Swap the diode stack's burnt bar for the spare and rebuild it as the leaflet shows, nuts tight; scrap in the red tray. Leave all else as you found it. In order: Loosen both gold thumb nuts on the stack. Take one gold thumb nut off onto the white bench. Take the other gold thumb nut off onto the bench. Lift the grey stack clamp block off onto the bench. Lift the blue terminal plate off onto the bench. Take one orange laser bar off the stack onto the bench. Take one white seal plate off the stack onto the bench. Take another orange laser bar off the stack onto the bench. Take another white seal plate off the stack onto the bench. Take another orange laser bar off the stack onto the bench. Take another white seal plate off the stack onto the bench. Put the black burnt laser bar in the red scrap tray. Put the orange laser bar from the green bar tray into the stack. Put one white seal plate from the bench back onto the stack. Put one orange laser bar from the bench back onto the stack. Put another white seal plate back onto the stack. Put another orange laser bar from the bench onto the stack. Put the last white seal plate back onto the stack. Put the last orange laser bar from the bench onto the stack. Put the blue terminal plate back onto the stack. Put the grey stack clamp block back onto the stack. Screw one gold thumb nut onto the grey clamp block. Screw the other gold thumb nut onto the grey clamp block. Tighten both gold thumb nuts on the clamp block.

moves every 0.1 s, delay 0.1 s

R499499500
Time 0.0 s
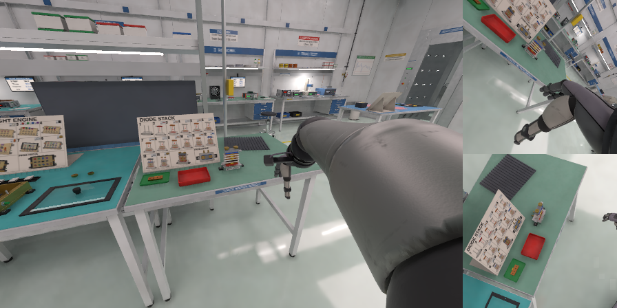C525 R537569347500600500500500600081t513490603i518589604m503590605r489590602e525518251 E500525

R499498500
R499495500e500495500
R500490499e500490500
R500484499e500483500
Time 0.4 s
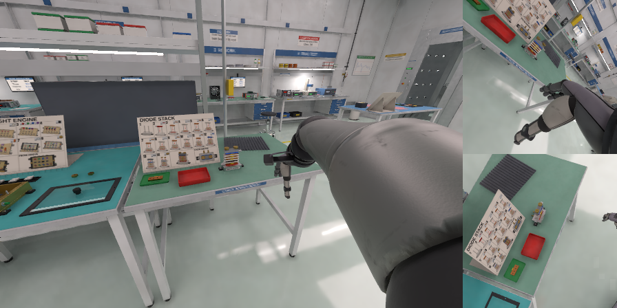C525 R537569347500600500500500600081t513490603i518589604m503590605r489590602e525519251 E500525

R500478499e500478500
R499473500e500475500
R499469500e500474500
R499469500e500474500
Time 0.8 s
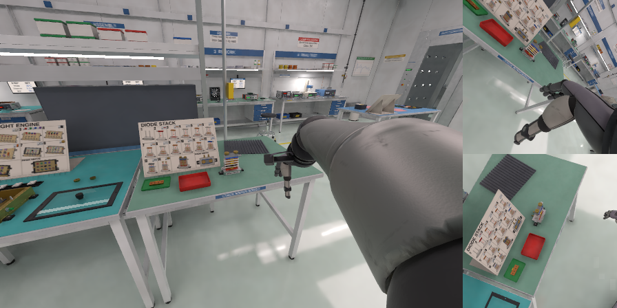C525 R537568347500600500500500600081t513490603i518589604m503590605r489590602e525519251 E500525

R499470499e500474500
R499472499e500474500
R499473500e500474500
R499473500e500474500
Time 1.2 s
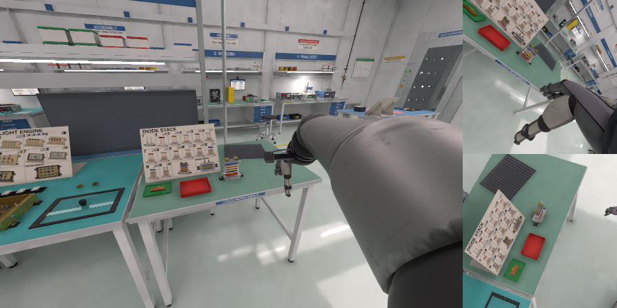C525 R537567347500600500500500600081t513490603i518589604m503590605r489590602e525518251 E500525

R499475500e500474500
R499474500e500474500
R499473499e500474500
R500474499e500474500
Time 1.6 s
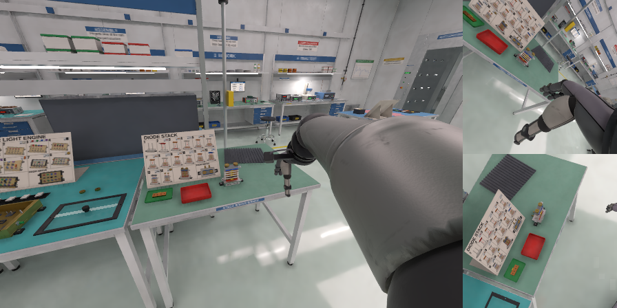C525 R537567347500600500500500600081t513490603i518589604m503590605r489590602e525519251 E500525

R500473499e500474500
R499475500e500474500
R499474500e500474500
R499474500e500474500
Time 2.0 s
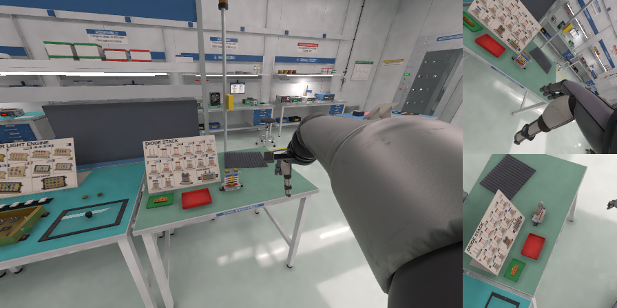C525 R537567347500600500500500600081t513490603i518589604m503590605r489590602e525519251 E500525

R499474500e500474500
R499473500e500474500
R499473499e500474500
R499474499e500474500
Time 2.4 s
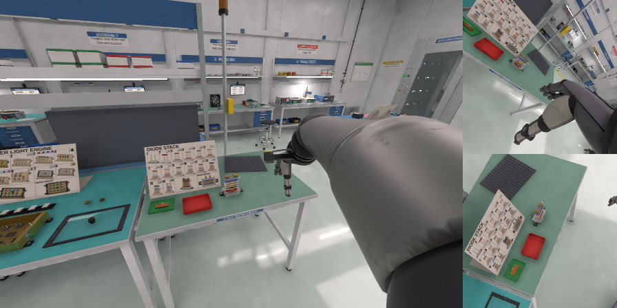C525 R537567347500600500500500600081t513490603i518589604m503590605r489590602e525519251 E500525

R500474499e500474500
R499474500e500474500
R499475500e500474500
R499478500e500474500
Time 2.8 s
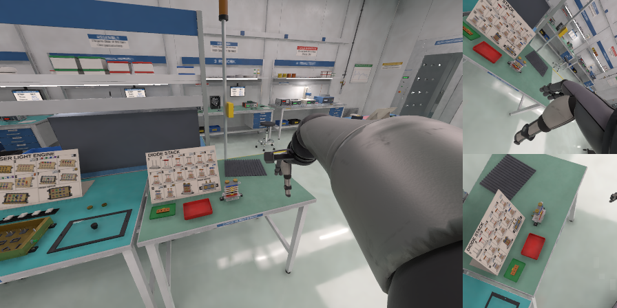C525 R537568347500600500500500600081t513490603i518589604m503590605r489590602e525519251 E500525

R499483499e500477500
R499488499e500485500
hold
R500497500
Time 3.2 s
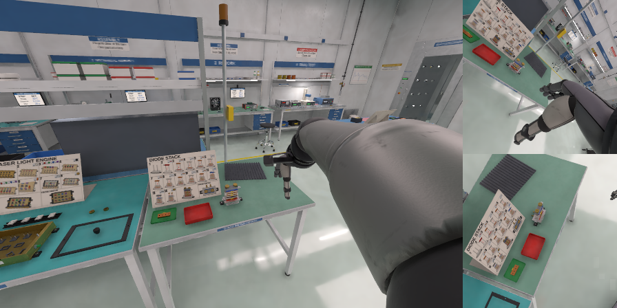C525 R537569347500600500500500600081t513490603i518589604m503590605r489590602e525518251 E500525

hold
hold
hold
hold
B502501500
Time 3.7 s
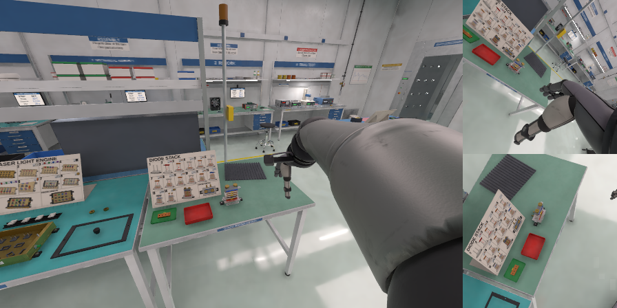C525 R537569347500600500500500600081t513490603i518589604m503590605r489590602e525518251 E500525

B509503501
B518506503
B527509504
B535512505
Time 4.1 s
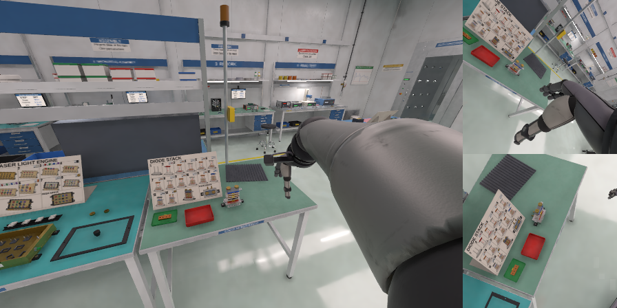C525 R537569347500600501500499600081t513490603i518589604m503590605r489590602e525518251 E500525

B542514506
B548516507
B553518508
B558520509
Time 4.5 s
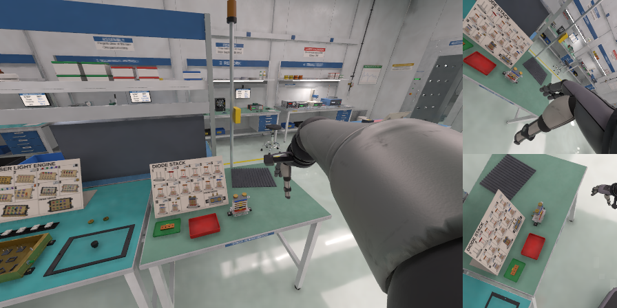C525 R537569347500600500500500600081t513490603i518589604m503590605r489590602e526518248 E500525

B562521509
B564521509
B564522509
B564522509
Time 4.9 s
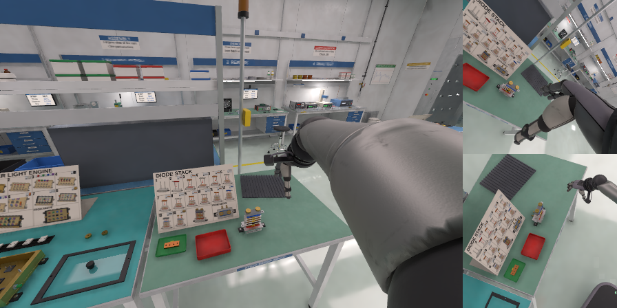C525 R537569347500600500500500600081t513490603i518589604m503590605r489590602e527518247 E500525

B562521509
B559520509
B555519508
B551517507
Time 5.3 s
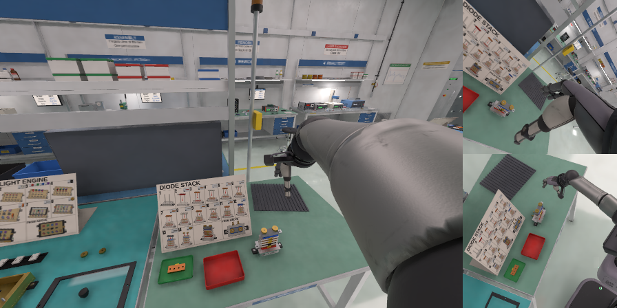C525 R537569347500600500500500600081t513490603i518589604m503590605r489590602e526518247 E500525

B544515507
B537512506
B529510504
B521507503
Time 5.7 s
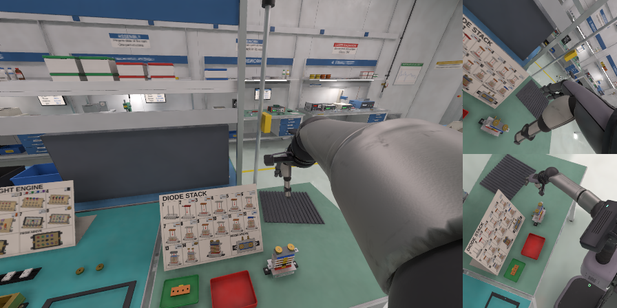C525 R538569346500600500500500600081t513490603i518589604m503590605r489590602e526518248 E500525

B513504502
hold
hold
hold
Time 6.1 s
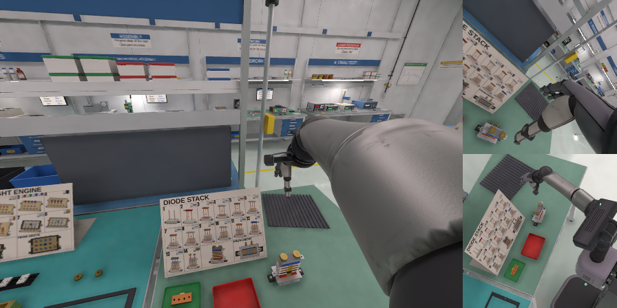C525 R537569346500600500500500600081t513490603i518589604m503590605r489590602e525518250 E500525

hold
hold
hold
E500489
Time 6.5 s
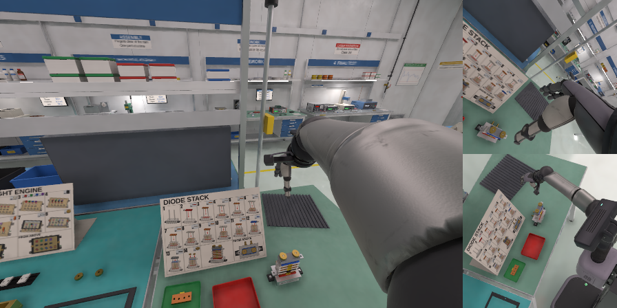C525 R537569347500600500500500600081t513490603i518589604m503590605r489590602e525518251 E500525

E475489
E438491
E416512
E437558
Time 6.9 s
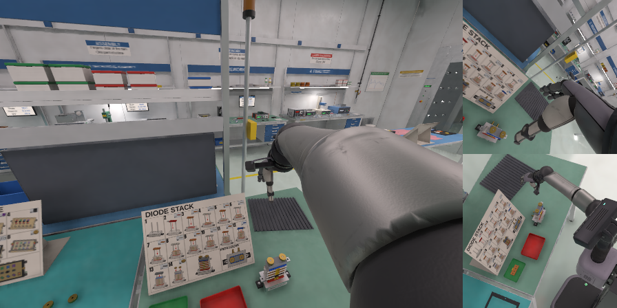C523 R520570350500600500485500599081t513490603i518589604m503590605r489590602e521519254 E492523

E466594
E489606
E497588
E499555
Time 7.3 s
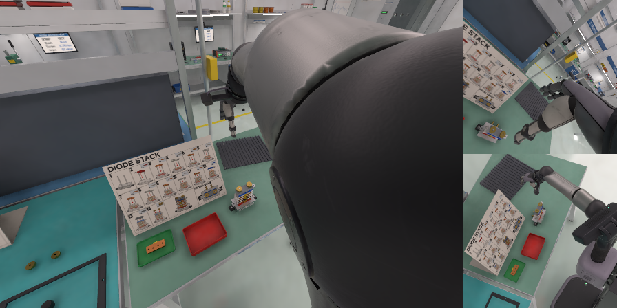C544 R499562354500600500469500595081t513490603i518589604m503590605r489590602e517511259 E482544

hold
hold
hold
hold
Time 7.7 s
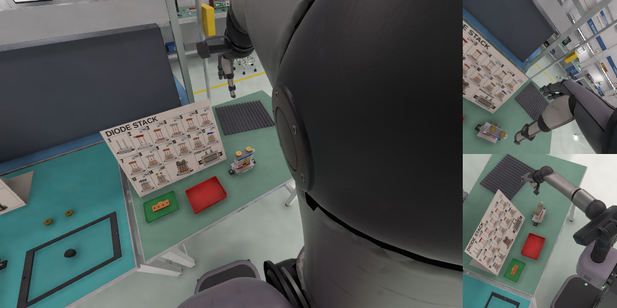C552 R499559356500600500469500595081t513490603i518589604m503590605r489590602e517508261 E482552

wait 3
Ri499500500m500494500r500499500
Ri497500500m500472495r500483501
Ri496500500m501453477r501456489
Ri496500500m502456463r502447464
Rm502475466r502464455
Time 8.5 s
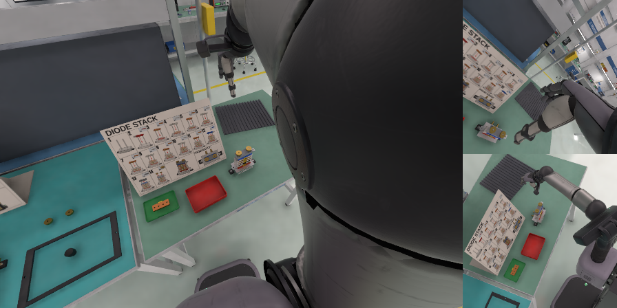C552 R499559356500600500469500595073t513490603i515589604m503561599r490570602e517508261 E482552

Rr501487465
Rm500498493
Rm500500495r500500495
hold
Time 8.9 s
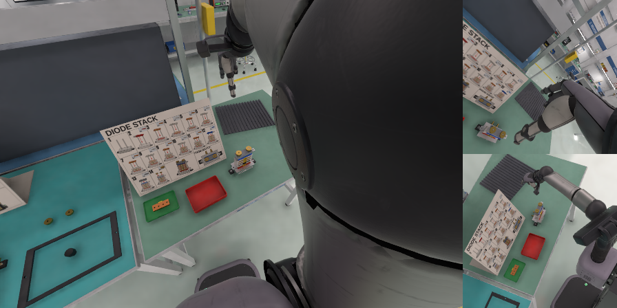C552 R499559356500600500469500595060t513489603i513588604m505536566r491534557e517508261 E482552

R498500500500501501500
R495503502501503502500
R490507505502505505500e500501503
R485512509503508509500e501501505
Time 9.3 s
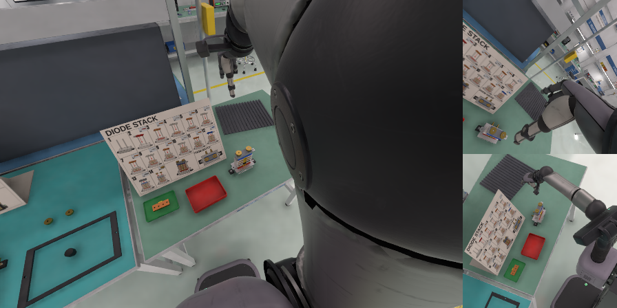C552 R498559356499600500470499595060t513489603i513588604m505537562r491534556e516508261 E482552

R480516511504512513500e501501507
R475519513505515517500e499502508
R470522513505518520500e499502510
R467524513506520524500e500503512
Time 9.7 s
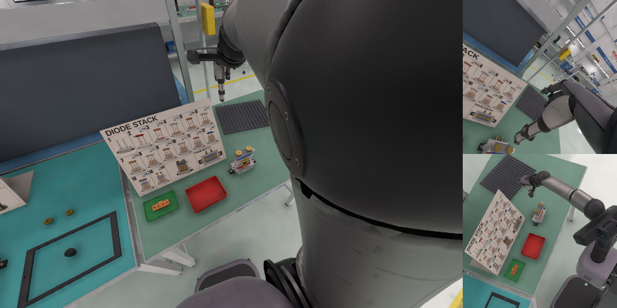C552 R492564360485599506483492598060t513489603i513588604m505537562r491534556e516509263 E482552

R465526511506522528500e500504514
R464527509506524532500e500505516
R464527505505524536500
R466526500504524539500
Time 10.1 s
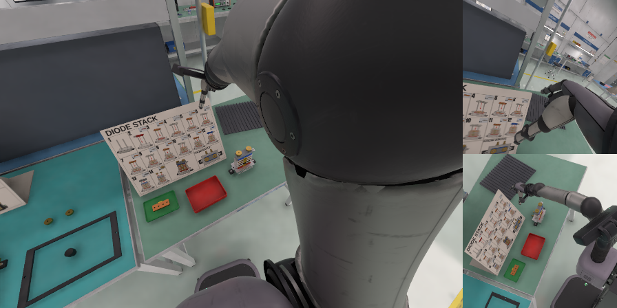C552 R479573365458589520514485598060t513489603i513588604m505537562r491534556e516510268 E482552

R470524496504525541500e503509523
R478523494503526540500
R488523494504526538500
R503525498505527532500e510518538
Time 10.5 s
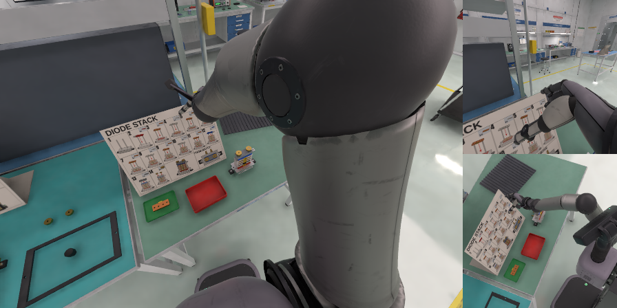C552 R467581365431560540548496588060t513489603i513588604m505537562r491534556e517513276 E482552

R520530502505529524500e514523544
R536536505504532515500e517528547
R547540503502534507500e517533545
R553541498501534501500e517535542
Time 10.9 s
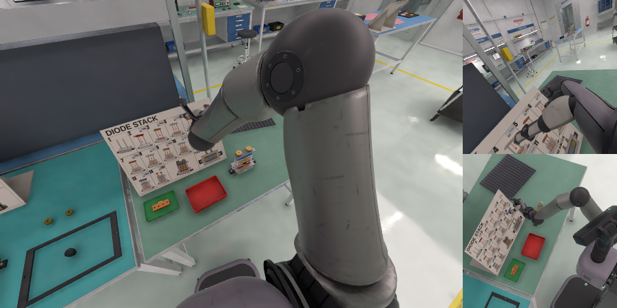C552 R472591367434534567574512567060t513489603i513588604m505537562r491534556e521520290 E482552

R554540492499533496500e517535536
R552536486498530493500e516534531
R548532483497527491500e515532526
R542526482497523491500e513529521
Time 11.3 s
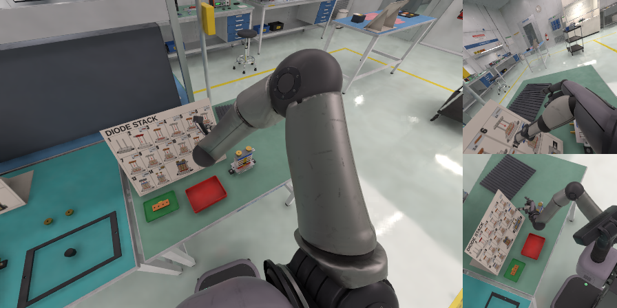C552 R492605365466535587594510532060t513489603i513588604m505537562r491534556e527532303 E482552

R535520483497520491500e511524516
R528515485497516492500e508518511
R519510488498511494500e506514508
R511505492499506496500e505508505
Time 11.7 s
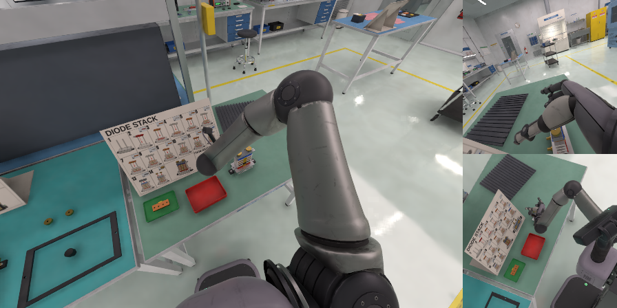C552 R506614360493541591600501508060t513489603i513588604m505537562r491534556e531541310 E482552

hold
hold
hold
hold
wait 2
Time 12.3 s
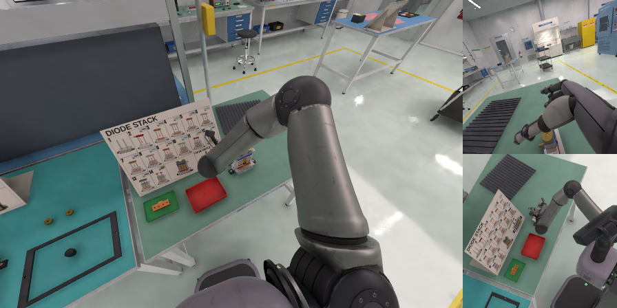C552 R509615358499542591600497502060t513489603i513588604m505537562r491534556e532544311 E482552

R499499498
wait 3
R499506498t500505501i500494501
R499514498500501500500t500512501i500488501
R499520497t500512501i500488500
R499523497t500513500
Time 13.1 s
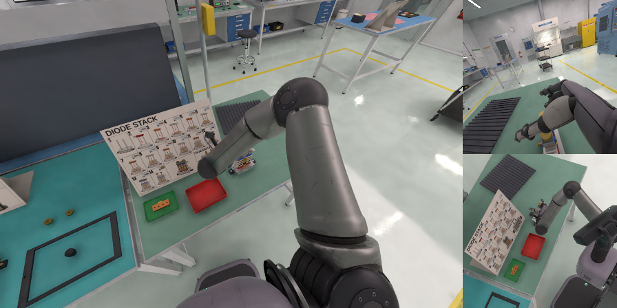C552 R509617358499542591600497502052t513494604i513581606m505537562r491534556e531545312 E482552

R499524497499501501500t500512500i500492499
R499524496t500512500i500488500
R499522496t500505500i500493500
R499519497t501521496i502478496m500500498r500500498
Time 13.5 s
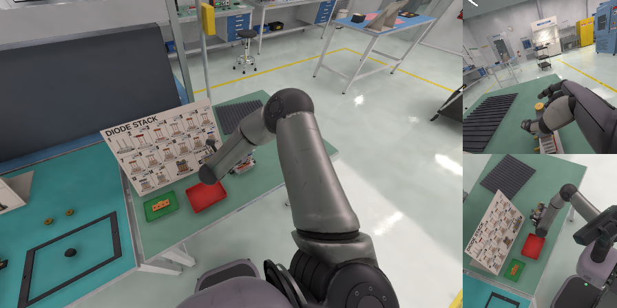C552 R509626357500543590600498501030t513510605i513568605m505537562r491534556e528551313 E482552

R500513498t500502500i500497500m500500501r501500500
Rt500501500m500500501r500500501
Rr500500501
hold
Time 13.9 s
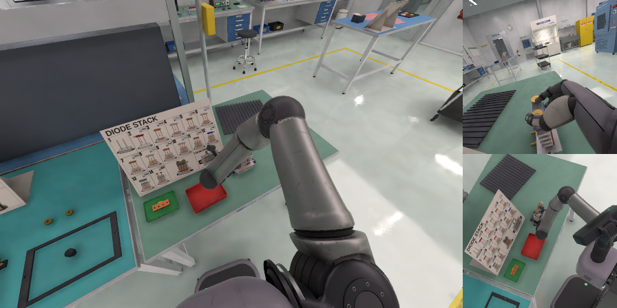C552 R509631356500543590600498501017t513518604i513559605m505537562r492534555e527555314 E482552

hold
R499499499
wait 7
R500505499
R500511500
